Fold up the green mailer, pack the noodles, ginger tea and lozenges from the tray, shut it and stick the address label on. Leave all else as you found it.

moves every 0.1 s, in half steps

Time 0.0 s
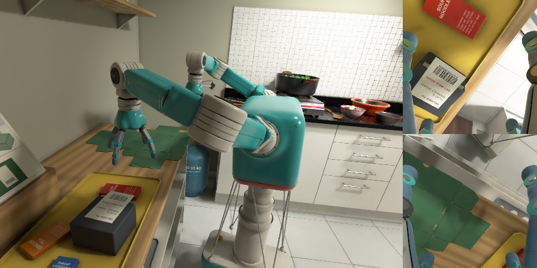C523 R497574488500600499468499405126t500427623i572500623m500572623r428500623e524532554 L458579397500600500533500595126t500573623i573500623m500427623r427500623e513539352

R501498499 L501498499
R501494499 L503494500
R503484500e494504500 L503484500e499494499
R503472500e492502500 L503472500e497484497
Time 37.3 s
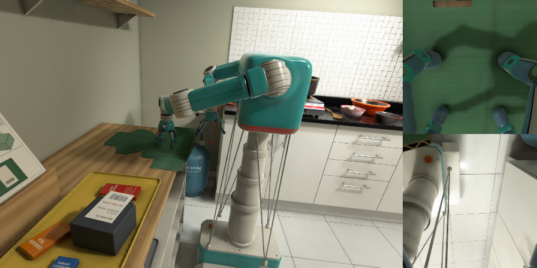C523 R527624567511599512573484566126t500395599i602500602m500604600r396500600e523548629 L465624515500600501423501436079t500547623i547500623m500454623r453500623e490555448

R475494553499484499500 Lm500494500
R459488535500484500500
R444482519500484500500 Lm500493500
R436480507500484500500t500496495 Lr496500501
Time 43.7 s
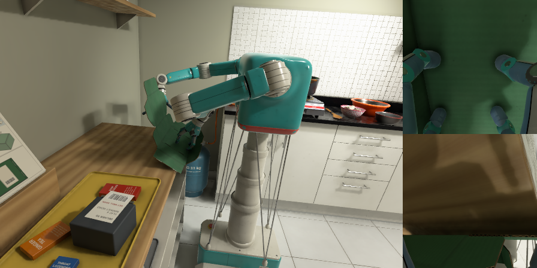C523 R452608563512590457597498523126t500399603i603500602m500604600r397500602e509542614 L488623516452588505432467434078t500543623i547500623m500451624r457500623e491558446

R502524509522500507500r495500494 L480516494492500447500t500482496i472500494m500529494r526500494
R498526510527498508500 L482520495494500446500t500491498i488500497m500518496r510500498
R497522508532496508500r496500494 L489520500496498446500t500502501i503500501m500502501r495500502
R498510504522496507500 L496516501499500463500t500508503i511500504m500491504r488500504
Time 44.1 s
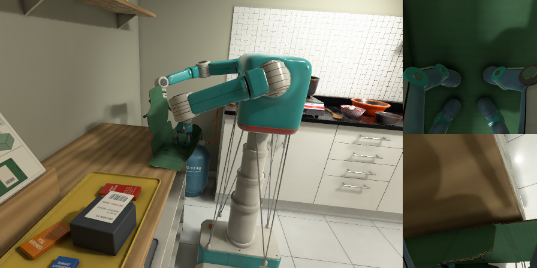C523 R452614566508597478597497524126t500399603i603500602m500604600r396500600e508540612 L485625516493600500424495435038t500528620i522500618m500477618r478500619e491557445

R499502501r495500493 Lt500510503i513500504m500488504r487500503
Lt500510503i513500504m500486504r487500504
Lt500510503i513500503m500487503r488500503
R497500503501500501500 Lt500510502i512500503m500488503r489500503
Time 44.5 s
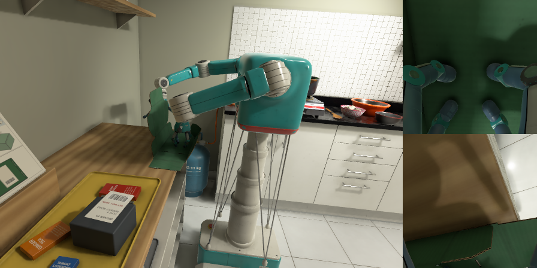C523 R452614566507598481597498525126t500399603i603500602m500604600r395500599e507539611 L485625516499600501424500435048t500532621i529500621m500471620r471500621e491557445

R478514515503510500500 Li512500503m500489503r489500503
R458532528504520502500 Li511500502m500489502r490500502
R449550525504522502500 Lt500506501r490500502
R453558517504520502500 L500512494m500490502
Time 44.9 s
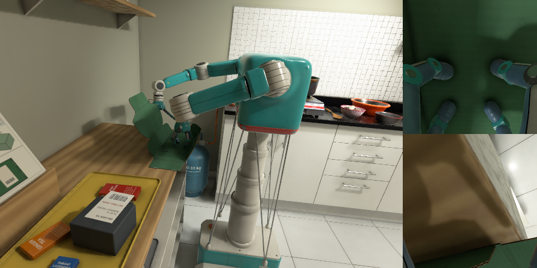C523 R445621571504598483599498513126t500399603i603500601m500604600r395500599e505544605 L485625516499600501424500435056t500537622i532500621m500467621r468500621e491557445

R471540507504512502500 L501490486499504499500
R489514502 L501464472499508499500i508500502e487474471
L498460445i504500501m500496501r495500501
L495480415500504500500t500502500i503500500m500497500r496500500
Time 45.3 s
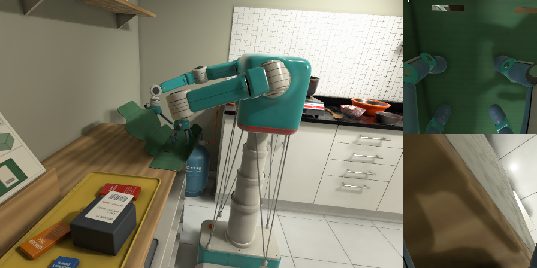C523 R441626572503599485600498507126t500399603i603500601m500604600r395500599e504547599 L484620510499600500421500438069t500542623i541500623m500459623r459500623e489553438

Rr497500496 L493496401
Rr498500498 L491498399i502500500m500498500
L494498399
L494498399
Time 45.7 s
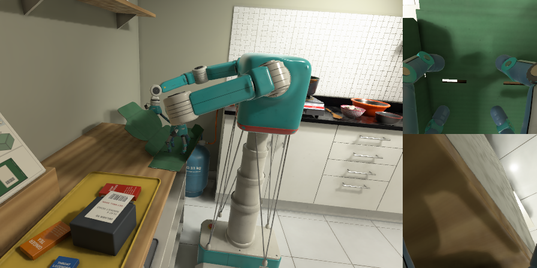C523 R441626572503599485600498507126t500399603i603500601m500604600r396500601e504547599 L483620491499600501421500439072t500543623i543500623m500457623r457500623e491551417

Rr497500495 L494498399
Rr497500496 L494498402
L495510418
L495524436e524494456
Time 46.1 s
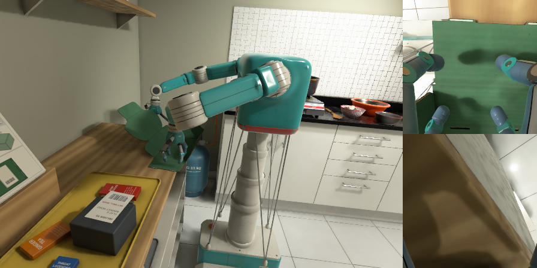C523 R441626572503599485600498507126t500399603i603500601m500604600r396500600e504547599 L481621467499600501421500439073t500543623i543500623m500457623r456500623e497548399

L500534465e515506481
R503494500r497500496 L500536489e507518499
R520472495494492500500 L501524499e501514504
R537448490493482498500 Lr500500501
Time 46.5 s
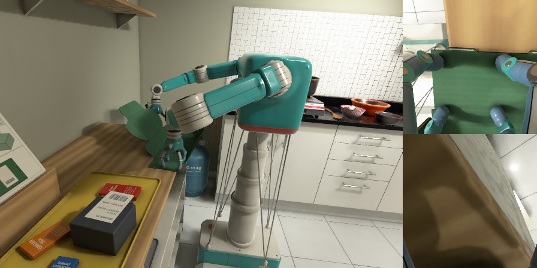C523 R443624571503599483599498510126t500399603i603500601m500604600r396500600e505546602 L480625463499600501420500439073t500543623i544500622m500457622r457500622e499548396

R553444489496482498500
R567452487500486500500r497500495 Lm500500502
R574462489513492502500 Lt500500501i499500502
R575466490522496504500 Lr500500502
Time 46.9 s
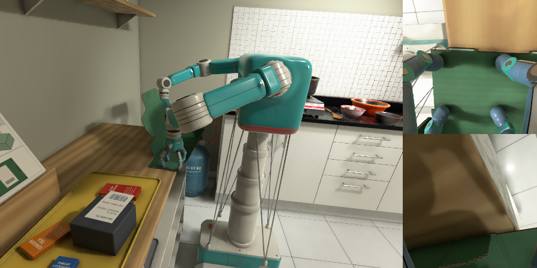C523 R454615569505599484598499519126t500399603i603500601m500604600r396500600e509537616 L480625463499600501420500440073t500543623i544500622m500457622r457500622e499548396

R577474486530496505500 L503524497
R577488483532494506500r496500495
R574510480531496504500r496500495
R569526483525498504500
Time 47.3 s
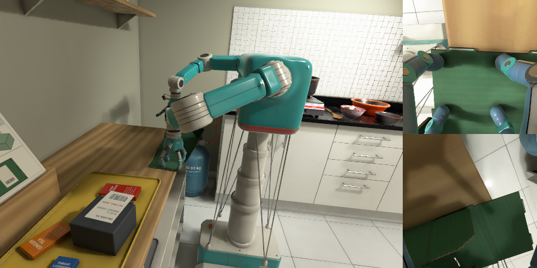C523 R473611567499600509598499521126t500399603i603500601m500604600r396500600e510530617 L480625463499600502420500440073t500543624i544500623m500457623r457500623e499548396

R543520490515498502500r495500493
R516506496 Li499500502
Rr495500493 Lm500499502
Li498500502
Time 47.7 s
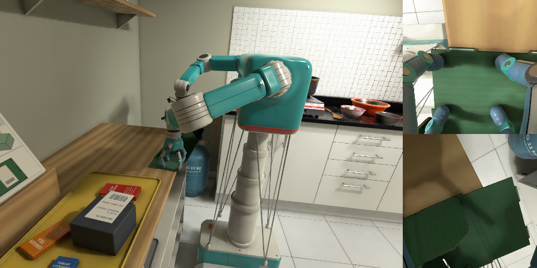C523 R478614566498599516598499521126t500399603i604500601m500604600r395500600e509531616 L480624463500600501420500440073t500543624i544500623m500457623r457500623e499548396

R499500499
R503502497503498500500r495500493 Lm500499501
R506506497504498502500
R506504497r495500492 Li498500501
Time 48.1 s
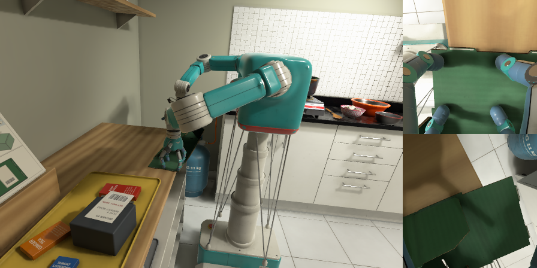C523 R479614566497599517598499522126t500399603i604500601m500604600r395500599e509531616 L480624463500600501420501440073t500543624i544500623m500457623r457500623e499548396

hold
Lr499500502
hold
R497498500501500499500 Lm500498501
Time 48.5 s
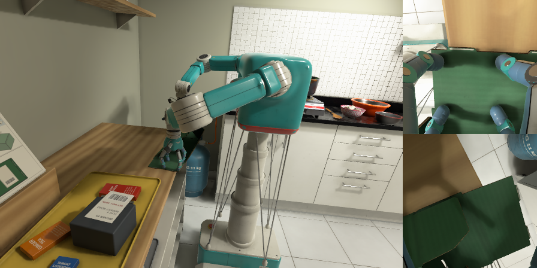C523 R479614566497599517598499521126t500399603i604500601m500604600r395500599e509531616 L480624463500600501420501440073t500543624i544500623m500457623r457500623e499548396

R483482511492506497500r495500492 Lr499500501
R465462527479512495500r495500492 Li498500500
R448470553475512496500r495500492
R438490574478506496500r495500492
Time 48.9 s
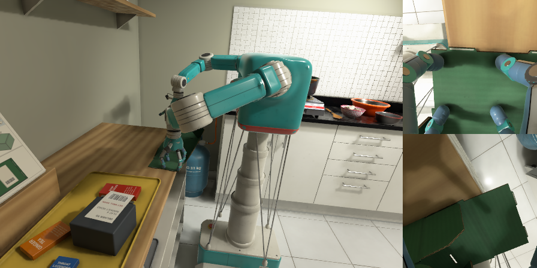C523 R474610569501600507599498515126t500399603i604500600m500604600r395500599e513529622 L480624463499600502420500440073t500543624i544500623m500457623r457500623e499548396

R441506590485502498500r495500492
R452512596492500500500r498500497 Lm500498501
R463518602492500500500r499500498 L503524497497496500500r498500501
R472522599490500498500r499500499 Lt500500499
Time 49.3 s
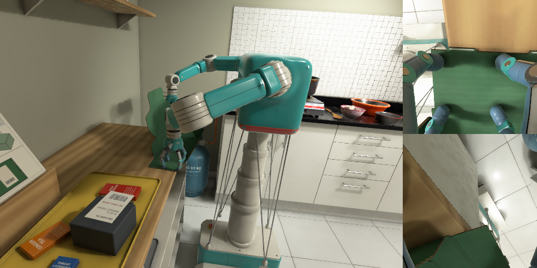C523 R464612589503600495599498514126t500399603i604500600m500604600r395500599e519532629 L480624463499600502420501440073t500543624i544500623m500457623r457500623e499548396

R485516563494500500500r499500499 Lm500498500
R493504522
hold
R497498497500500500500 L503524497
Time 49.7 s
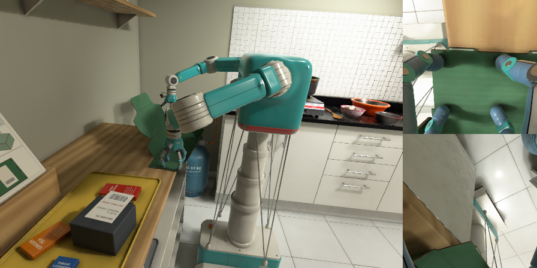C523 R461614600503600491599498514126t500399603i604500600m500604600r396500601e521534631 L480625463499600502420501440073t500543623i544500623m500457623r457500623e499548396

Li497500502
R503500497500502500500 Lm500497501
R535500497504512499500e516484518 L503518497
R574502494509526498500 L503510497
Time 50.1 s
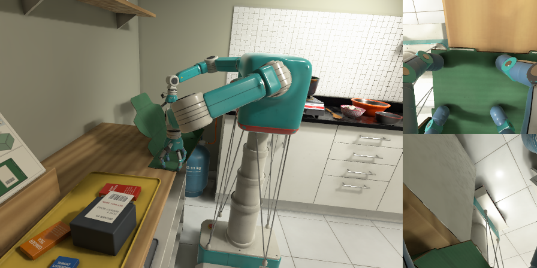C523 R462615600503600492599498512126t500399603i604500600m500604600r396500600e522532633 L480624463499600501420500440073t500543623i544500623m500457623r457500623e499548396

R594502492511532498500 L503510497
R599504493511534498500
R598502494511534498500
R598502491511534498500 Lm500499500
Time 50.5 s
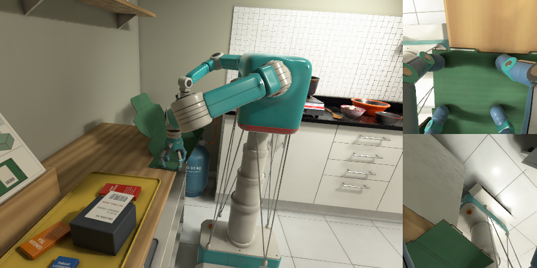C523 R485615599503600501599497484126t500398603i604500600m500604600r396500600e531528640 L480624463499600501420500439074t500543623i543500624m500456623r456500623e499548396

R593506485509534498500
R590510479509534498500 Li498500500
R587512471507534496500e510510505 Li499500500m500500501r499500500
R584514461504536496500e500512500
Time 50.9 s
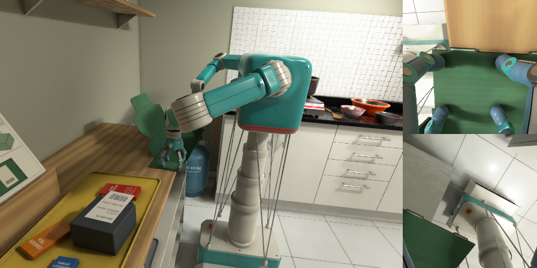C523 R503617595504600507593499463126t500398603i604500600m500604600r396500600e537528644 L480624463499600501420500439074t500543623i543500624m500456623r456500623e499547396

R580516456503536497500e499526499 Lm500501500
R580518456503534497500e495534494 Li499500500
R580516456503534497500e496542493
R578516455503536497500e498552491
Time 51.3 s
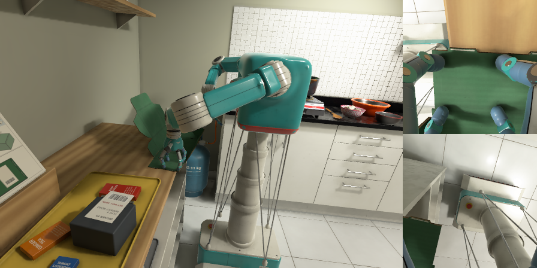C523 R523621585508599508578499437126t500398603i604500600m500604600r396500600e536535643 L480624463500600501421501439074t500543623i543500623m500456623r456500623e499548396

R570522455503534497500e491556484
R560528456501530499500e487558477
R536536456501522499500 Lm500502500r500500501
R507544461501512499500
